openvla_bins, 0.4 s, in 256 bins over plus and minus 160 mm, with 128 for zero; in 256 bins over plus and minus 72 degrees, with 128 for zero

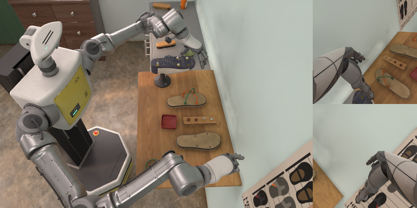R 266 234 820, 51 36 78, 77 -60 -23, 74, tips 9 -10 133, 17 112 134, 7 47 80, -11 44 72. L 171 -207 1091, 0 58 81, -95 -26 19, 104, tips 9 10 133, 25 -112 135, 6 -113 135, -11 -113 131. Base. Camera 1063, 0 -58 -81

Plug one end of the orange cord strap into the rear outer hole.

92 140 148 145 90 148 181 128 128 128 128 128 128 128 128 128 128 128 128 128 128 128 128 128 128 255 128 128 128 128 128 128 128 128 128 128 128 128 128 128 128
